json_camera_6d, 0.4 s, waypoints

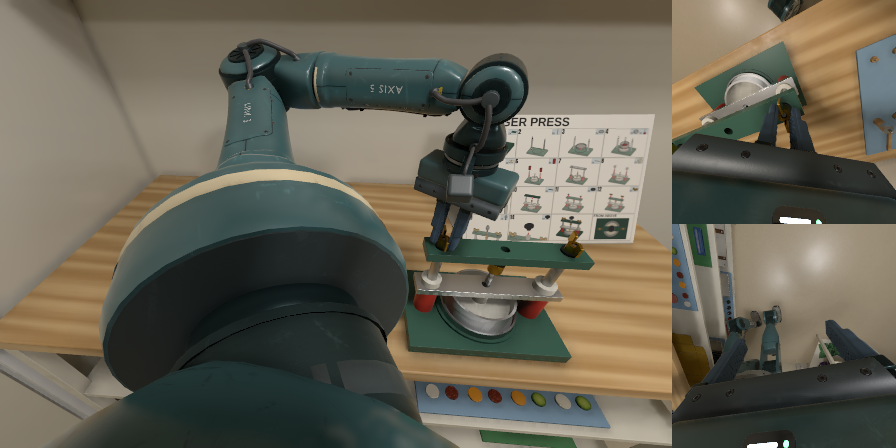R 350 341 -68, 0 77 64, 30 61 -74, 110. L 166 20 431, 0 78 63, -75 -42 51, 16. Base. Head 72 39. Camera 483, 0 -77 -64
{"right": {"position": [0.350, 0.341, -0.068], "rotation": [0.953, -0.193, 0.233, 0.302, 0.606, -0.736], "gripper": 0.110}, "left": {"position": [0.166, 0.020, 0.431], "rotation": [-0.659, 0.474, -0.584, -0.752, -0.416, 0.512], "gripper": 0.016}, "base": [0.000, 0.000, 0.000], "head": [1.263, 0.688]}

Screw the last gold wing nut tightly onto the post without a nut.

{"right": {"position": [0.349, 0.341, -0.068], "rotation": [0.953, -0.193, 0.233, 0.302, 0.606, -0.736], "gripper": 0.110}, "left": {"position": [0.165, 0.020, 0.431], "rotation": [-0.789, 0.386, -0.478, -0.614, -0.499, 0.611], "gripper": 0.000}, "base": [0.000, 0.000, 0.000], "head": [1.263, 0.688]}
